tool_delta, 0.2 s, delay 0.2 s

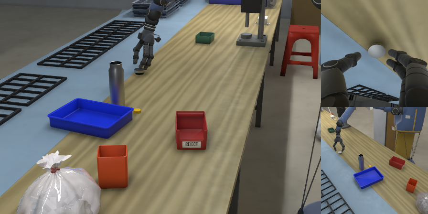R -115 714 2323, -29 94 -17, 48 -1 -88, 72, tips 0 -49 176, 15 46 178, -15 46 178. Camera 770, 0 38 92, 100 1 0

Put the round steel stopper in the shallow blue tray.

R502505509500500500498t500501500i500500500m500500500
